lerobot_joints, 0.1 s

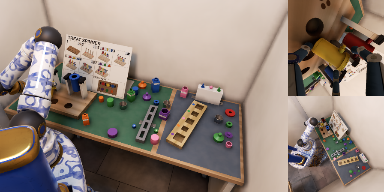R joints -148 -55 -118 132 -112 95 148, 502 -44 101, 53 -65 -55, 37 -40 84, 102, tips 0 -74 146, 45 26 147, -45 26 147. Torso joints 532. Base. Camera -513 -164 838, 69 -31 -66, -37 -93 5
{"j1.pos": -148.2, "j2.pos": -55.0, "j3.pos": -118.3, "j4.pos": 132.4, "j5.pos": -112.0, "j6.pos": 95.0, "j7.pos": 147.8, "grip.pos": 72, "thumb_x.pos": 0.0, "thumb_y.pos": -73.6, "thumb_z.pos": 145.8, "index_x.pos": 45.2, "index_y.pos": 25.8, "index_z.pos": 147.2, "middle_x.pos": -45.0, "middle_y.pos": 26.0, "middle_z.pos": 146.7, "t1.pos": 531.6, "forward.pos": 0.0, "left.pos": 0.0, "turn_left.pos": 0.0}

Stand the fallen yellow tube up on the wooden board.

{"j1.pos": -148.5, "j2.pos": -55.2, "j3.pos": -118.6, "j4.pos": 132.3, "j5.pos": -112.1, "j6.pos": 95.1, "j7.pos": 148.0, "grip.pos": 75, "thumb_x.pos": 0.0, "thumb_y.pos": -79.6, "thumb_z.pos": 144.8, "index_x.pos": 45.8, "index_y.pos": 26.0, "index_z.pos": 147.6, "middle_x.pos": -45.5, "middle_y.pos": 26.5, "middle_z.pos": 147.2, "t1.pos": 531.4, "forward.pos": 0.1, "left.pos": 0.1, "turn_left.pos": 0.0}
